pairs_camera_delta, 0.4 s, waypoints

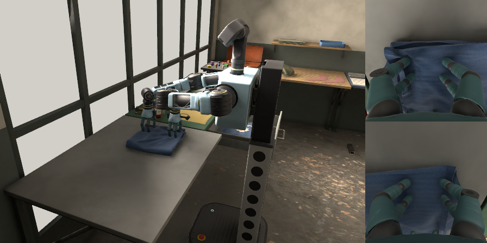R -212 39 1749, -2 91 42, 33 -39 86, 53, tips 19 -37 131, 19 32 131, -19 36 131, -19 -37 130. L -46 69 1692, -2 91 42, -31 39 -87, 59, tips 19 37 130, 19 -38 130, -19 -31 131, -19 37 130. Base. Camera 1512, 3 -91 -40

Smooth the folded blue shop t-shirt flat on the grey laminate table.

R: position x=+2 y=-1 z=+7 rotation rx=+0.0 ry=+0.0 rz=+0.0 grip=+17 thumb thumb_x=+0 thumb_y=-7 thumb_z=+0 index index_x=+0 index_y=+12 index_z=+0 middle middle_x=+0 middle_y=+3 middle_z=+0 ring ring_x=+0 ring_y=-8 ring_z=+0 | L: position x=+2 y=-1 z=+7 rotation rx=+0.1 ry=+0.0 rz=+0.0 grip=+7 thumb thumb_x=+0 thumb_y=+6 thumb_z=+1 index index_x=+0 index_y=-1 index_z=+0 middle middle_x=+0 middle_y=-8 middle_z=+0 ring ring_x=+0 ring_y=+10 ring_z=+1 | base forward=+0 left=+0 turn_left=+0.0
